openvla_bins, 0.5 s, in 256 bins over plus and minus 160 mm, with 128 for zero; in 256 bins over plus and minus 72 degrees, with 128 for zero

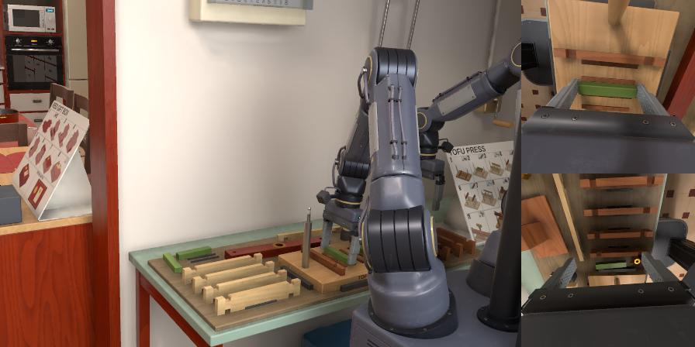R 433 73 1569, -5 97 25, 57 23 -79, 110. L 192 195 1421, -16 97 18, -53 -24 81, 95. Base. Camera 1402, 5 -97 -25

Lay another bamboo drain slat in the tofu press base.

128 128 128 128 128 128 254 127 131 129 134 131 118 245 128 128 128
